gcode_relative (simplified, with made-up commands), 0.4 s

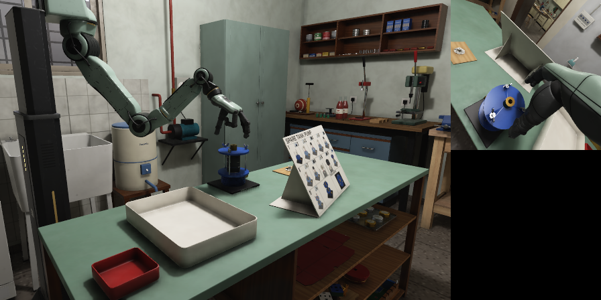R 507 -481 246, 0 0 -100, 39 -92 0, 115, tips 19 -13 147, 31 123 150, 9 126 150, -13 49 80. Base. Camera -359 -1410 457, 65 73 -22, 75 -67 0

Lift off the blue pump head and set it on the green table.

G91 G1 X6.4 Y1.9 Z-5.3 A0.0 B0.0 C0.0 S90.6
M100 (thumb) 0.1 17.7 1.3
M100 (index) -0.8 -13.5 0.6
M100 (middle) -0.2 -13.7 0.0
